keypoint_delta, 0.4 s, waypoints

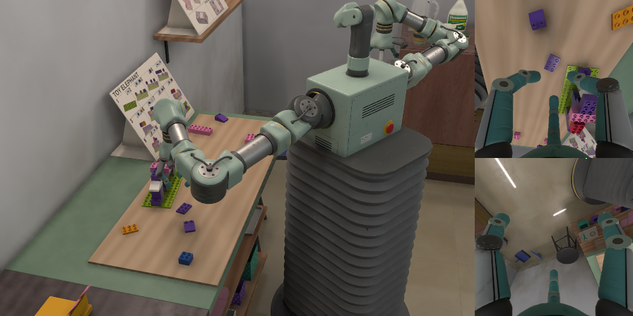R 531 816 1988, 0 100 0, -96 0 -29, 142, tips 0 -82 147, 71 41 147, -71 41 147. L -209 929 1403, 2 100 2, -88 3 -47, 49, tips 0 33 146, 28 -16 146, -28 -16 146. Base. Camera 1056, -1 52 85, 100 3 0

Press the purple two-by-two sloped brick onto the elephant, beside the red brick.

R501501500499499500499499500 L522520451528499463464501533t500500500i499501500m500500500 B500500500
